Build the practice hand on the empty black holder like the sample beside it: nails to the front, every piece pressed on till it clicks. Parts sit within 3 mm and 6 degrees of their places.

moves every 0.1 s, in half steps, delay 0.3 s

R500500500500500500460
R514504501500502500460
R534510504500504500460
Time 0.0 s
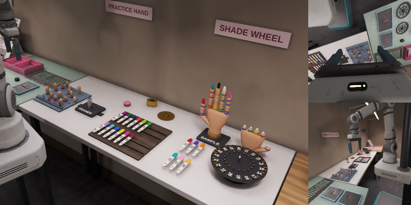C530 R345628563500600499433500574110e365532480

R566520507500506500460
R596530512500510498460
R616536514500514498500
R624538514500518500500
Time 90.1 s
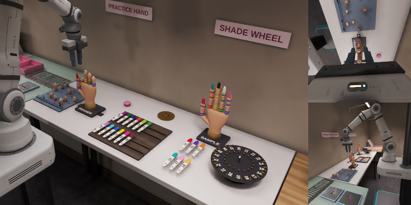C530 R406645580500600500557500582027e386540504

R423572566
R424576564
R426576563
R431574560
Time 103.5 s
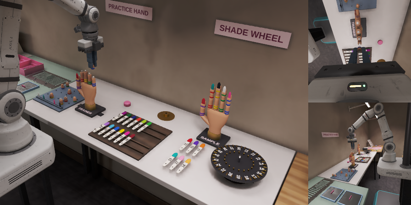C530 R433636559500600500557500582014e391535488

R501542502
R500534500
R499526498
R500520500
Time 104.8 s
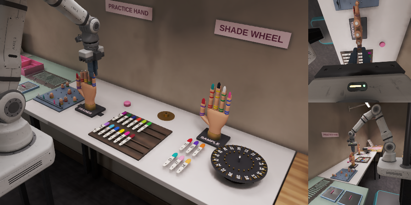C530 R433647559500600500557499582014e394537493

R500532502
R500520502
R500508502
R500502502
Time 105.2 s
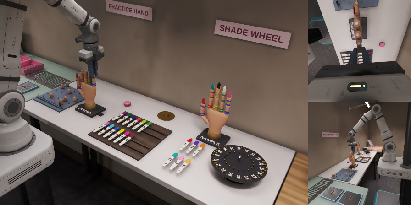C530 R433647559501600501557499582014e394537493

R500496502
hold
hold
R500496502500500500513
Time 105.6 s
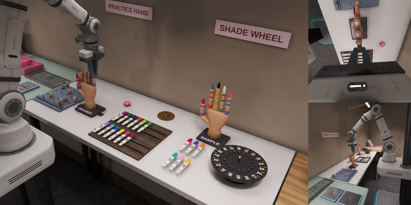C530 R433647559500600500557500582014e394537493

hold
hold
hold
R500496498
R500478500
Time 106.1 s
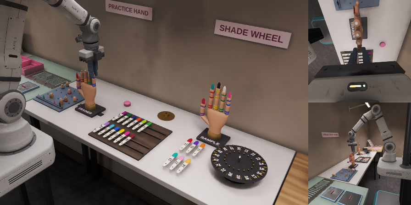C530 R433647560500600500557500582024e394537493

R495458505500498500500
R477450530500492500500
R456460556500484500500
R438492580500478500500
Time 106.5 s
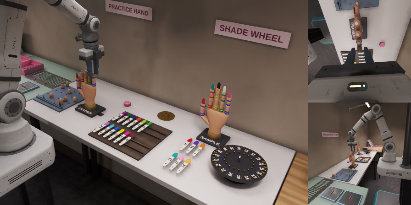C530 R433644560500600500557500582027e392536491

R430526591500474500500
R429550594500470500500
R429560593502466500500
R432566589502464500500
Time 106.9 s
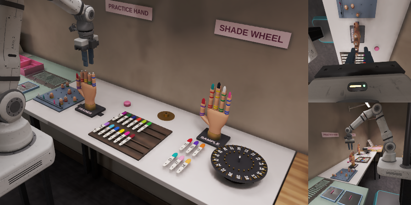C530 R423639573500600500546500589027e390538499

R433570587500464500500
R433574585500464502500
R436576584501466502500
R438578582502468500500
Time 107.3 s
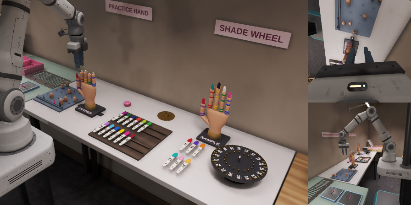C530 R408651592501600500522500598027e388547517

R438580582502468500500
R439580578502472500500
R445576571502478500500
R459560554502486500500
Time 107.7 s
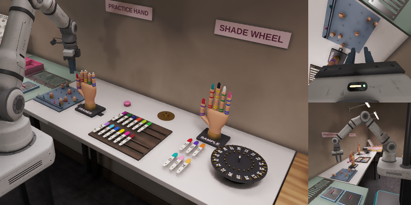C530 R394668609500600499497501600027e384560534

R475542535502492500500
R488520518
R497506505
R500502500500500500500
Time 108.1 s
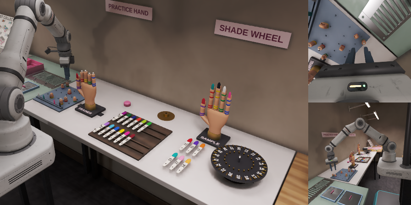C530 R383682623500600500483500599027e380573546

hold
hold
hold
hold
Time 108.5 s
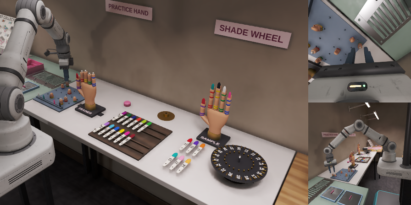C530 R382684624500600500482500598027e380574546

R500514500
R498530501
R498538501
R500534502
R500524500
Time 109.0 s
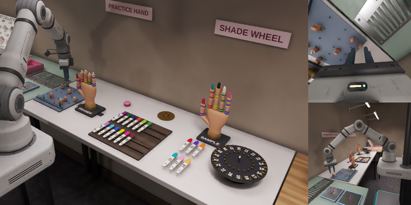C530 R382686624500600500482500598027e380576548

R500512500500500500473
R500504498
hold
R500500500
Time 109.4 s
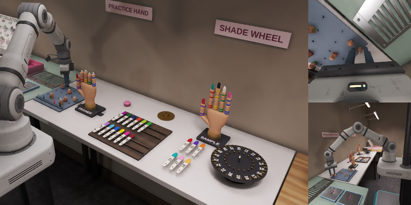C530 R382692625500600500482500598027e380579549

hold
hold
R500496498
R503478495
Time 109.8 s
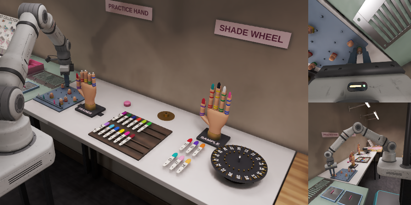C530 R382693625500600500482500598015e380579550

R509454488500504500500
R527428463500512500500
R545412437500520500500
R558406419500528500500
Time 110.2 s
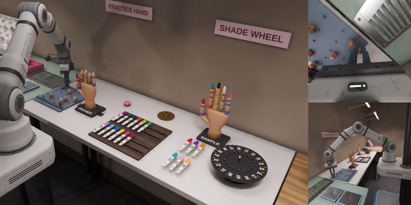C530 R383688623500600500483500599015e380575547

R563410414500534500500
R563414412498536500500
R566416410498538500500
R566418409498540500500
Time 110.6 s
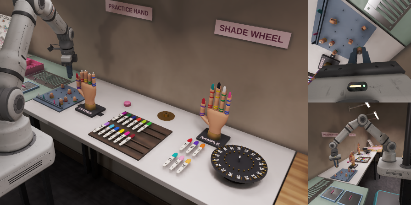C530 R394669608500600501503499600015e385558531

R567420407498540500500
R567420407500540500500
R569422407500538500500
R569428407498532500500
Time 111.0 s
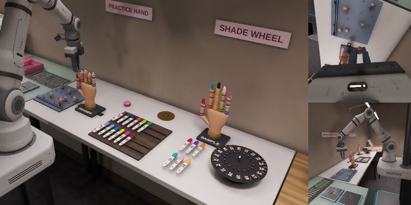C530 R410649586500600500534500594015e389544512

R566438410498526500500
R552458428498518500500
R536480449498512500500
R520496476
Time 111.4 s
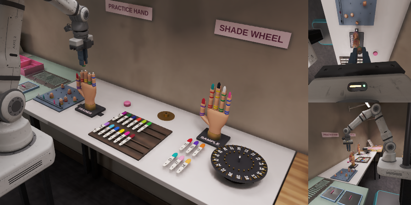C530 R423636569500600501553499585015e389536493

hold
hold
hold
hold
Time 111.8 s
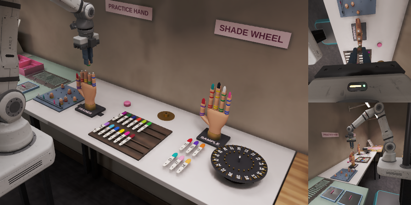C530 R428634563500600500557500582015e389535488

R500498500
hold
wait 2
R500522500
R502540500
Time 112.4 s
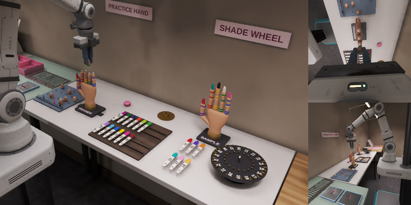C530 R428633563500600500557500582015e389535488

R502542500
R500534498
R499526498
R500520500
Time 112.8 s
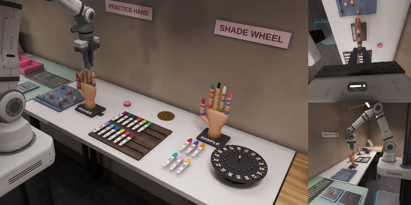C530 R428640563500600500557500582015e390536491

R500514500
R500510500
R500506500
hold
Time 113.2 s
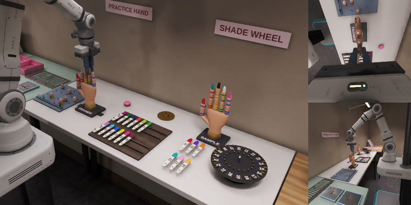C530 R428644563500600500557500582015e391537493

hold
R500514500
R500522500
R500528500
R500534500
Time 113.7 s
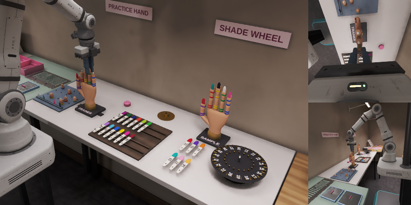C530 R428645563500600500557500582015e391537493

R500536500
R500534500
R500522500
R500510500
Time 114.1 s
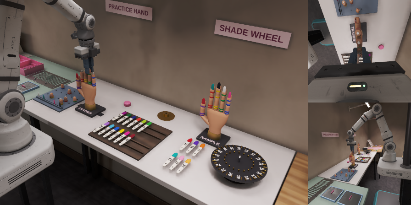C530 R428645563501600501557499582015e392537493

R500504500
R500500500
R500498500
hold
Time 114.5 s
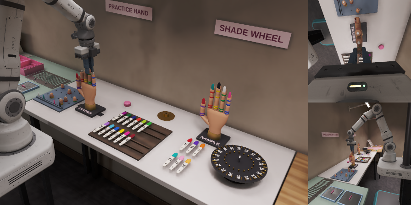C530 R428645563500600500557500582015e391537493

hold
hold
R500496500
hold
hold
R500496500500500500512
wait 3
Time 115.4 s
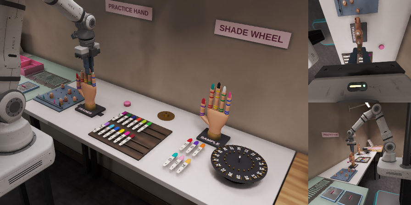C530 R428645563500600500557500582015e391537493

R500488498
R500464498
R483446504500490500500
R452446514500476500500
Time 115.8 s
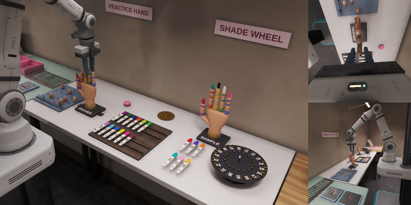C530 R428644563500600500557500582027e391536492

R421476521500460500500
R402520527500444500500
R397560530500432500500
R401584529500422502500
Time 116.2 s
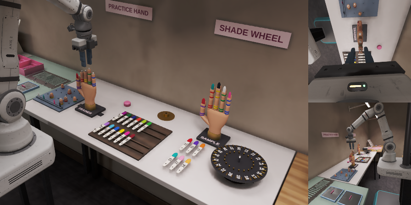C530 R421634565500600500547500588027e386535488

R415600523500418502500
R428612520500418500500
R441620517500424500500
R454624512500432502500
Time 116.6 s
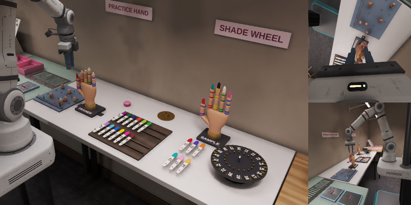C530 R400647570500600500496500600027e383537497

R472614508500448502500
R487590503502466500500
R494558501502480500500
R498524500
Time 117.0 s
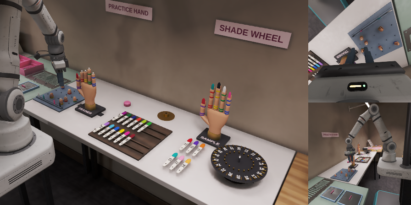C530 R389673573500600499445501584027e382545515

hold
hold
hold
hold
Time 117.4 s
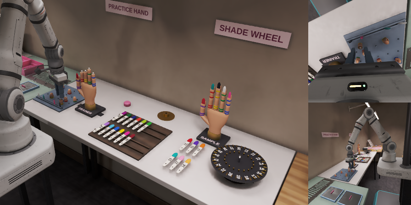C530 R387683573500600500435500576027e382548520

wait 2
R500516500
R500534502
R500542502
R500536502
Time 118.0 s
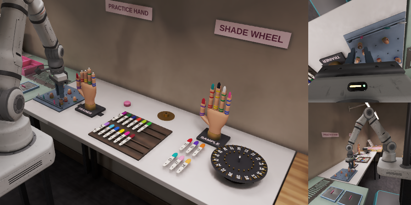C530 R387684573500600500435500576027e382549521

R500526500
R500514500500500500473
R500506500
hold
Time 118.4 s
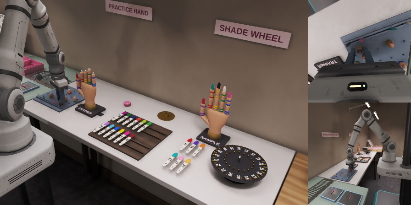C530 R387692574500600500435500576027e383553527

hold
hold
hold
R500496500
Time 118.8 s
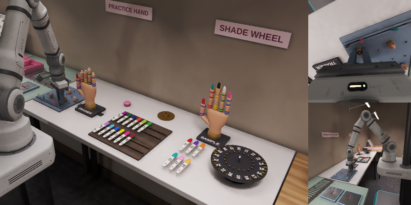C530 R387693574500600500435500576017e383554527

R500476498
R500450498500502500500
R505418497500514500500
R511396498500530500500
R526386494500550500500
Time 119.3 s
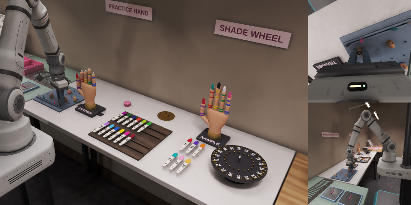C530 R387689574500600500436500576016e383551523

R539386491500566500500
R554390488500578500500
R565396486500584500500
R574402482498586500500
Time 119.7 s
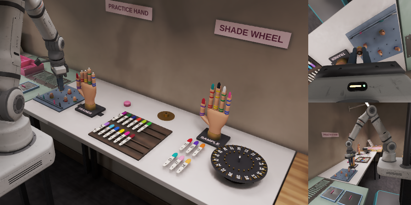C530 R391667573500600500459500591016e383541506

R580410482498584500500
R585420480500572500500
R582430482500558500500
R565452484500538500500
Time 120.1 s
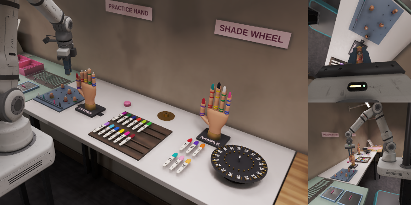C530 R406645570500600500520500598016e385536493

R543476489500522498500
R521492497
R506498499
R500500500498500500500
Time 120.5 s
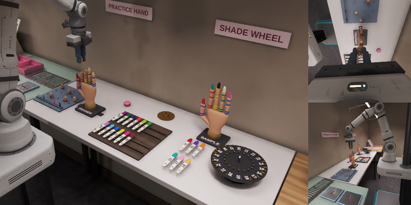C530 R421632566499600500555500584016e387535489

hold
hold
hold
hold
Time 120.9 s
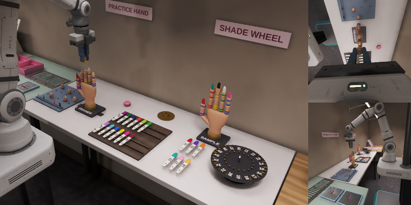C530 R423632566500600500557500582016e388535489

R500520500
R500540502
R500544502
R500536500
R500526498
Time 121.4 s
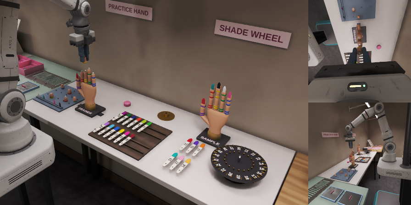C530 R423635566500600500557500582016e388536491

R500520498
R500514500
R500510502
R500504500
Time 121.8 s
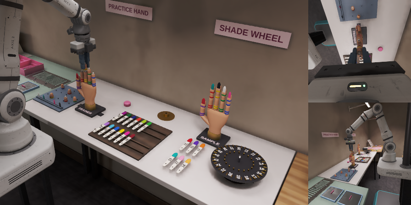C530 R423642566500600500557500582017e390536493

hold
hold
R500510500
R500518500
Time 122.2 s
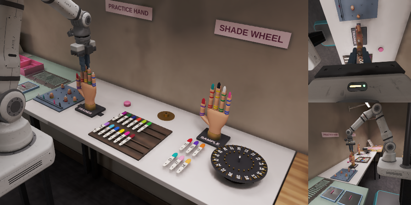C530 R423643566500600500557500582016e390537494

R500526500
R500532500
R500532502
hold
R500514500
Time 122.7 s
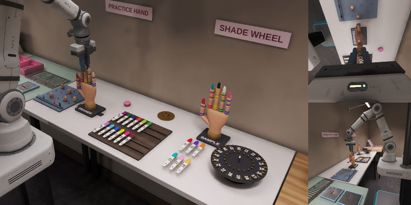C530 R423643566501600500557499582017e390537494

R500500500
R500494500
R500490500
R500488500
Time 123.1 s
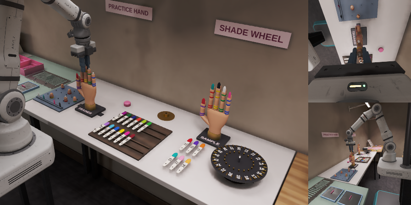C530 R423644566500600500557500582017e390537494

hold
hold
R500488500502500500510
hold
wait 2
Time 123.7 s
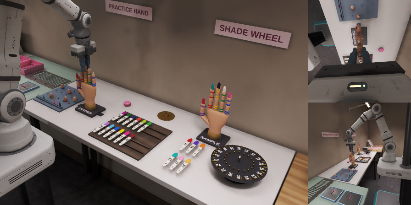C530 R423644566500600500557500582017e390537494

hold
hold
R498488500
R498464500
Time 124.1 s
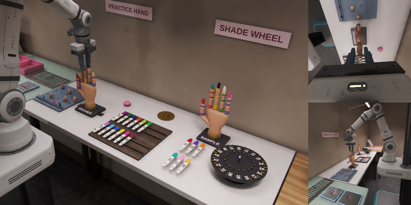C530 R423643566500600501557500582027e390536493

R487450505500498500500
R463450516500496500500
R438480529498492500500
R419528539498488500500
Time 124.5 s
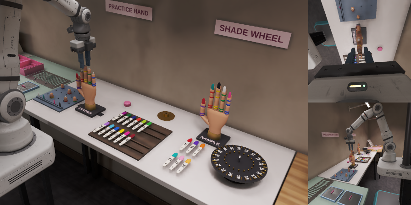C530 R422636567500600500557500582027e388536491

R414570544500486500500
R421594539502484500500
R433606532501484502500
R443616526500484502500
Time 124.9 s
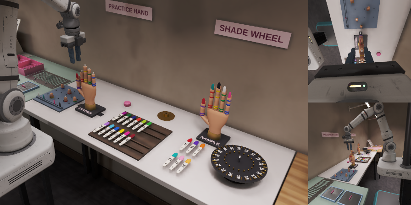C530 R406640574501600500550500587027e385537496

R456622523500484500500
R467624517502486500500
R479610510502490500500
R489588504500492500500
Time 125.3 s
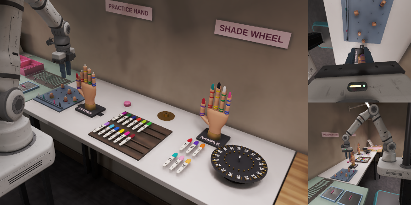C530 R394664580500600499539500592027e384544512

R496556501
R498524500
hold
R500498498
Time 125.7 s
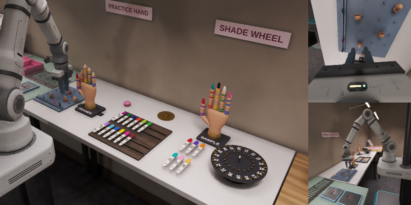C530 R391684582500600499534501594027e384552525

hold
hold
hold
hold
